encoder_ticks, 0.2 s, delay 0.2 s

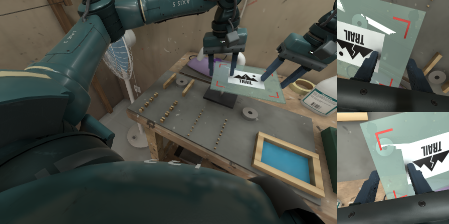R joints 98 9 -86 52 -76 93 -152, 571 -21 168, -6 21 -98, -29 93 22, 53. L joints 99 37 -86 88 -79 87 -110, 522 133 168, 7 -21 -98, -30 93 -22, 54. Torso joints 386. Base. Head 36 50. Camera 93 45 430, 52 38 -77, 59 -81 0
3158,2146,1075,2643,1180,3108,321,53,3169,2463,1067,3046,1145,3039,795,54,386,0,0,2048,2457,2618

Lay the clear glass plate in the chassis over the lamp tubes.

3155,2144,1085,2653,1193,3097,327,50,3165,2461,1075,3050,1150,3019,796,50,387,9,-65,2007,2455,2617
